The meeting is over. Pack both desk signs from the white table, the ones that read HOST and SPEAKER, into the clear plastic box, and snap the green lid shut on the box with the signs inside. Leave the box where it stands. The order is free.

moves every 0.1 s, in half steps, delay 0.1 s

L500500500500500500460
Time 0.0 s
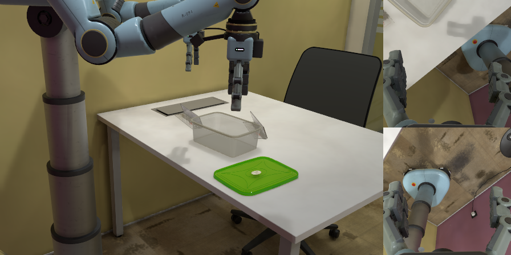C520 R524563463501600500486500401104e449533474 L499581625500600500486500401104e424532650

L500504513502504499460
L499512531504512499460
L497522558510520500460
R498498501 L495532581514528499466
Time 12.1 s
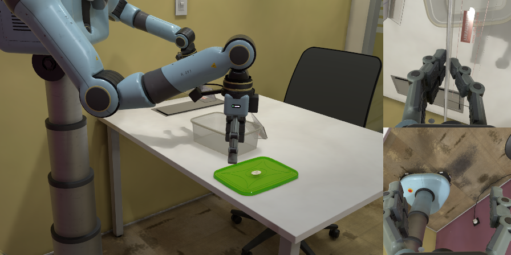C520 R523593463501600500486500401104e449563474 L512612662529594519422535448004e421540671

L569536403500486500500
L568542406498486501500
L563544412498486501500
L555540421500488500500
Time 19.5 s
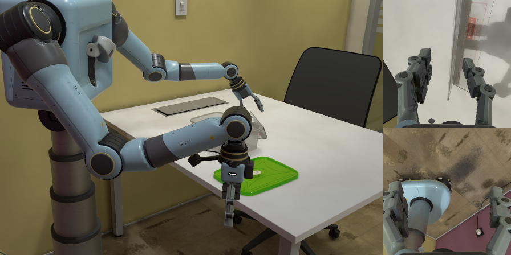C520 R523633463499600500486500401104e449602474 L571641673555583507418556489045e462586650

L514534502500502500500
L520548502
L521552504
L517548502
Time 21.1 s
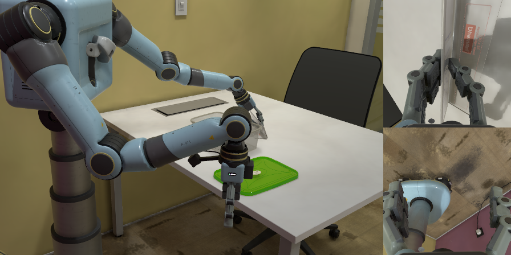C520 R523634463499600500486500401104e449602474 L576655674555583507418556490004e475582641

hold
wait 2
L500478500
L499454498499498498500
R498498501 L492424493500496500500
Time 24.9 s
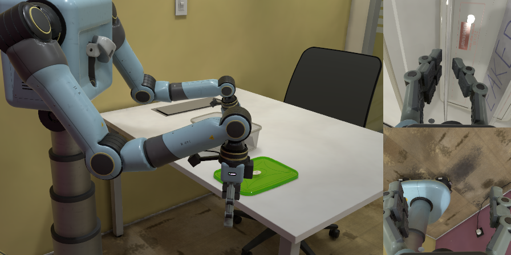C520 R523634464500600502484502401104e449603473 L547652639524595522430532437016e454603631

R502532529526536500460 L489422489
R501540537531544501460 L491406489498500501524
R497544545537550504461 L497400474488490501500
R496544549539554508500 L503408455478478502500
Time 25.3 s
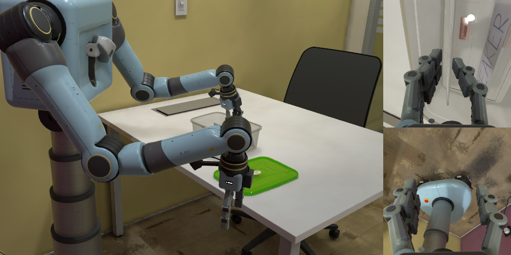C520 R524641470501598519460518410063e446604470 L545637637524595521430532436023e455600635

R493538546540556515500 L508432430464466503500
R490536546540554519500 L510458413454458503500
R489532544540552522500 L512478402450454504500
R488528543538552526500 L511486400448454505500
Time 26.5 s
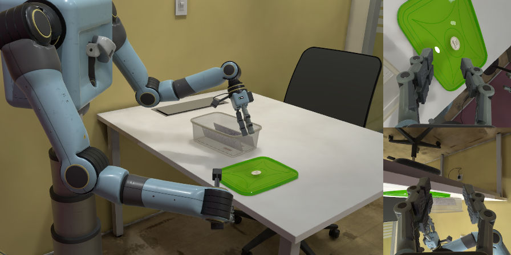C520 R518657496511556582401496516045e435608465 L553634579535579449516442420040e456606618

R493506523534538540500 L516566411450454501500
R495506522531534537500 L514564420456458502500
R496504518525526529500 L510550439466468502500
R497502512518518519500 L507536457476476501500
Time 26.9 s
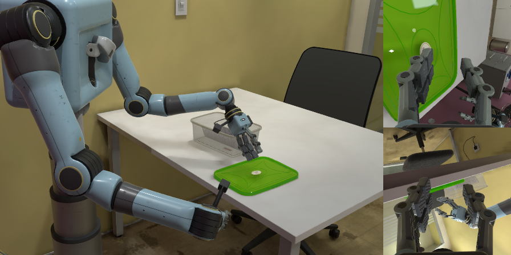C520 R517658501519540589412466534045e432610466 L556647563549563440536422448040e449611607

R497502505509508511500 L503518478487486500500
L499506493494494499500
L500500500
hold
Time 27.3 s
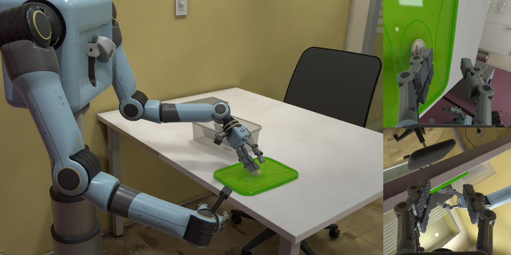C520 R516659501520538590416460536045e432610466 L556649560553559439539419455040e447611605

L499502498
L502514499
L500528497
L490530490499500498500
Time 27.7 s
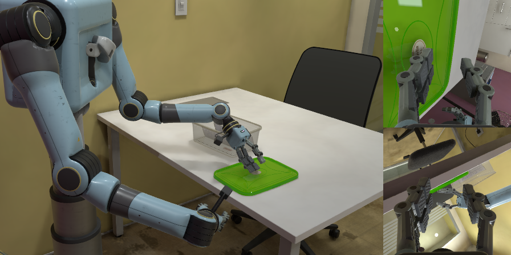C520 R516659501520538590415460536045e432610466 L557651560553559439539419455040e448611604

L476524483
L458520469
L446512461
L440506456
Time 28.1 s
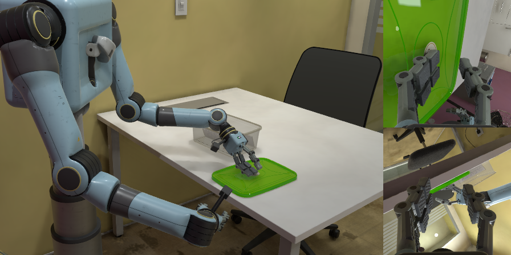C520 R517659501520538590415460536045e432610466 L551655556554558439538419456035e441613601

L441504457
L448504462
L455504469
L472504481
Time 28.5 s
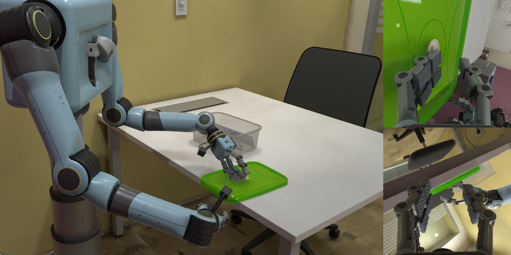C520 R516659501520538590415460536045e432610466 L541655548554558439538419456035e431615595

hold
hold
hold
R499502508508506507495 L499484498
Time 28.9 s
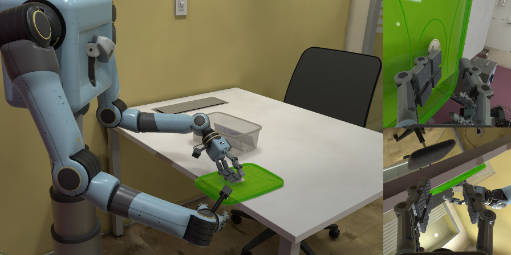C520 R516659501520538590415460536045e432610466 L538655546554558439538419456035e429615594

R499506518515512516500 L495464504500500500500
R499506524524518527500 L481452530498488494500
R500504523530524535500 L464456561496476488500
R500504520537528540500 L451460584495468484500
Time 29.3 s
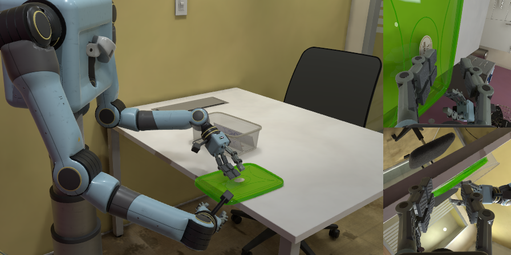C520 R517660505524530592425445537040e431610468 L536648550558557442539418459039e422616597

R502504519539530543500 L446462593495464481500
R502504516540530545500 L444464597495460481500
R503504513540530545500 L444464597495460481500
R501504512539530543500 L446464590495464481500
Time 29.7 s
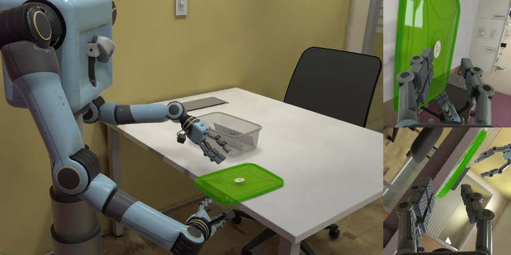C520 R517661509537513592455416530040e429611470 L525640570578547458538412471040e400613609

R503502510539530543500 L452468581496468482500
R502502509538528542500 L464476564496474485500
R502502506534526537500 L476482544499480488500
R501504504525520529500 L487490523499488493500
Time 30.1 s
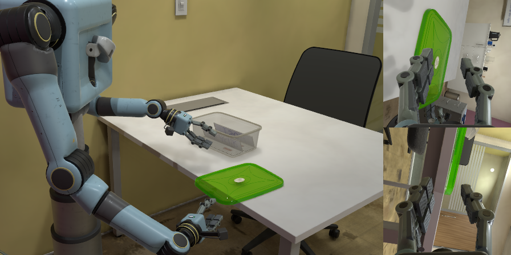C520 R518661511555501584490401508040e423613474 L516634586590537475532407481040e387607617

R502502503518514519500
R501500502509508511500
R501498502
hold
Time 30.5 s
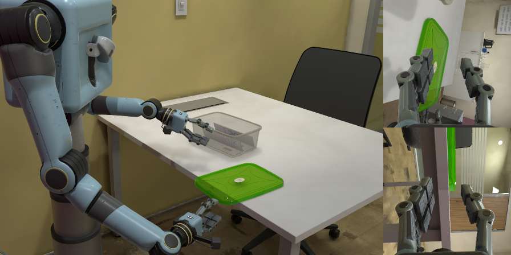C520 R518662511560500580500400500040e420614476 L515634587591535477532407482040e386607617

hold
hold
L501498504499500498500
L502496516499498493500
L503492530499496486500
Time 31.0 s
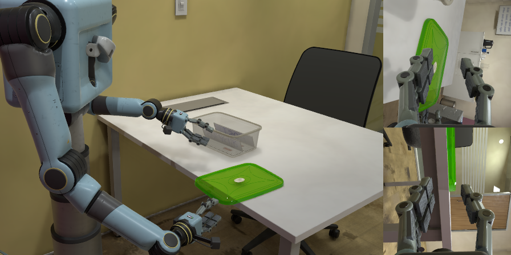C520 R518662511560500580500400500040e420614476 L515634587591534477531407482040e386606619

L504484540496498478500
L499476541493506472500
L490472533491516469500
L478472517488526471500
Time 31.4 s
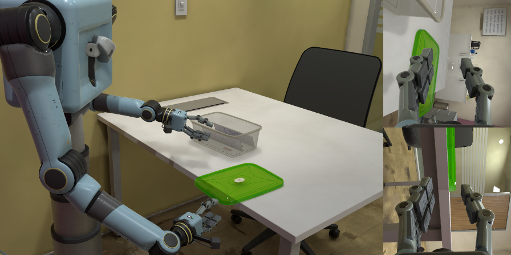C520 R518662511560500580500400500040e420614476 L515629596595516472512402485040e386601633

L463474501486538476500
L449482490485548484500
L439492487485552491500
L436502487487552500500
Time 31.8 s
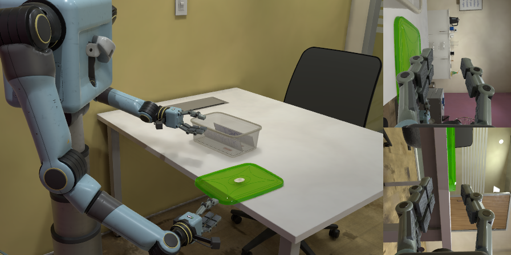C520 R518662511560500580500400500040e420614476 L505626595582500443497400495040e389593649

L442506487491544505500
L457506491495532507500
L476504496498518504500
L492500499
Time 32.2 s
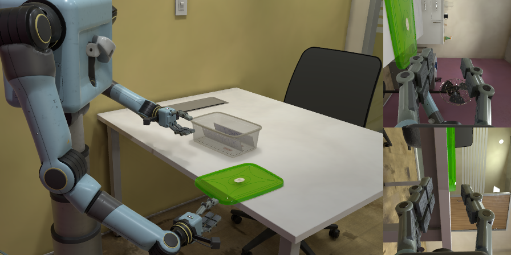C520 R518662511560500580500400500040e420614476 L496627594568500426500400500040e392588656

hold
hold
hold
R509498511500500500492
R517494522
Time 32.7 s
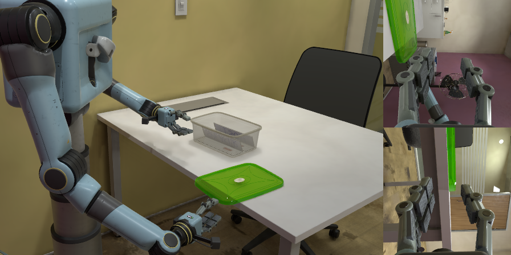C520 R518662511560500580500400500040e421614476 L496627594566500425500400500040e392588656

R525492531
R525492531500498500500
R523492530
R519494524
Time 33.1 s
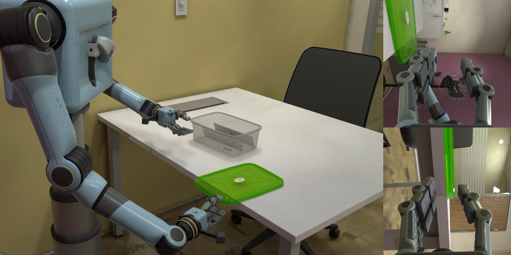C520 R523660517560500580500400500032e426613480 L496627594566500425500400500040e392588656

R511494514
hold
hold
R499500498500500500468
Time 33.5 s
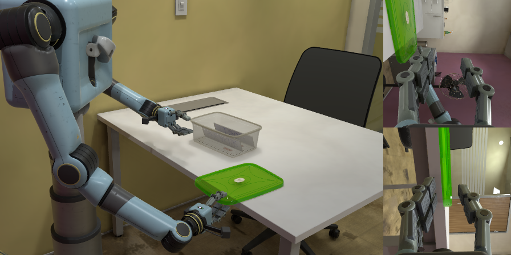C520 R525659520559500580500400500032e427613481 L496627594566500425500400500040e392588656

R500500500 L500500500
hold
hold
hold
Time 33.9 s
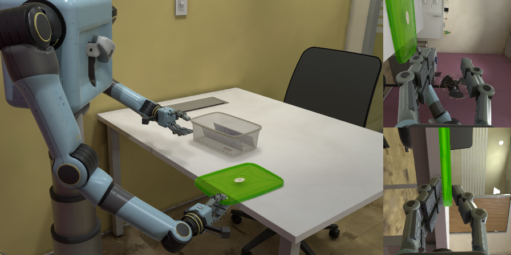C520 R525659520559500580500400500011e427613481 L496627594566500425500400500040e392588656

hold
hold
hold
R499478498505500496500
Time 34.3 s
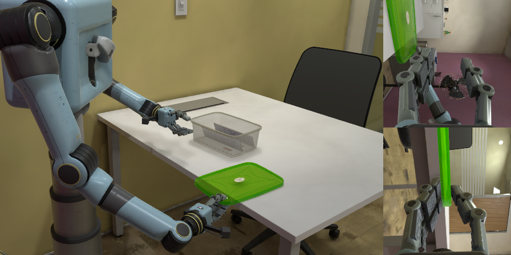C520 R525659520560499580500400499011e427612481 L496627594566500425500400500040e392588656

R499452498512500493500
R504428499517498489500
R514418499520496490500
R542412495517486492500
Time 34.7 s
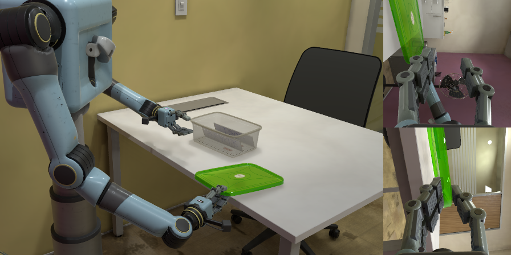C520 R526647520558488580495401489008e424613481 L496627594566500425500400500040e392588656

R566412494512476493500
R575412505509464493500
R555420525508456494500
R507442551509454495500
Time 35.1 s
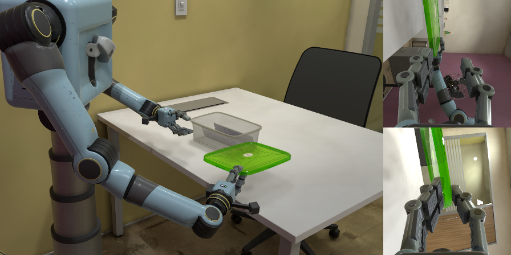C520 R539630521537479590494402480008e448603477 L496627593567500425500400500040e392588656

R462470568508460497500
R447494562506470498500
R456500545505480496500
R476502521
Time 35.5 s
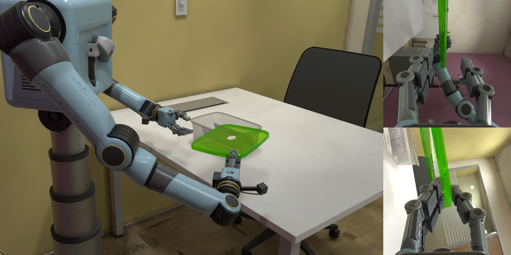C520 R531626533515475595497403475008e454599481 L496627594567500425500400500040e392588656

hold
hold
hold
L511504489499500498500
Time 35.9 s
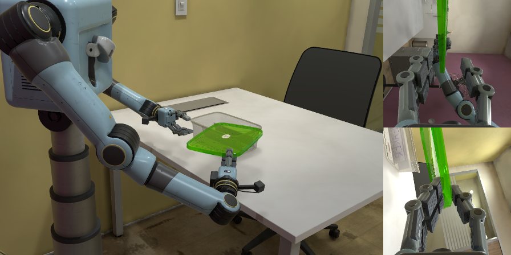C520 R530626534514474596497403474008e454599482 L496627594566500425500400500040e392588656

L526510475498500497492
L538512460498502497500
L543510454498502497500
L542506457
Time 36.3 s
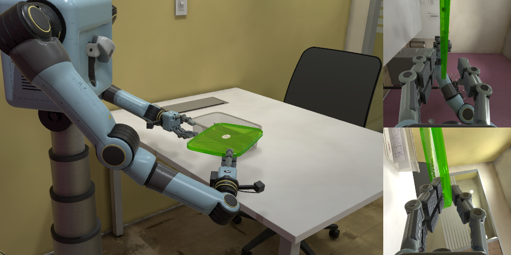C520 R530627534515474596497403474008e454600482 L503629586566497425497400502032e395598645

L536502462
L528498468
L522498473
L513498484
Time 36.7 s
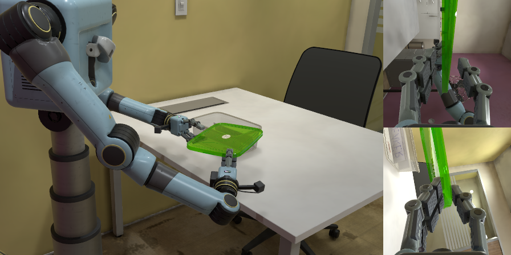C520 R530627534514474596497403474008e454600482 L509630579566496425497400502032e399604637

hold
hold
L498500501502500499468
hold
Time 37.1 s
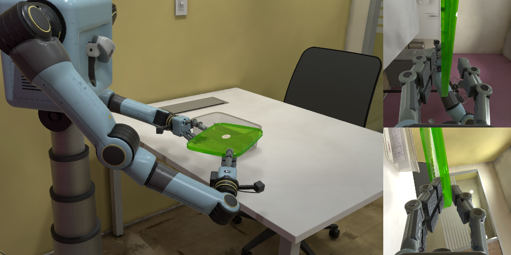C520 R530627534514474596497403474008e454600482 L510629578566497425497400502025e399605636

hold
hold
hold
hold
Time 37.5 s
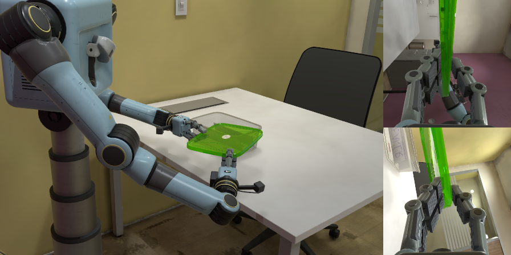C520 R530627534515474596498403474008e454600482 L510629578566496425496400501010e399605636

hold
R500498500501500494500
hold
hold
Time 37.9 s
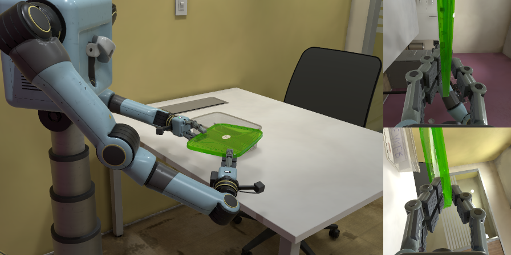C520 R530627534514474596498403474008e454599482 L510629578566496425495400501009e399605636

R497498500
R497498500501500494500
hold
hold
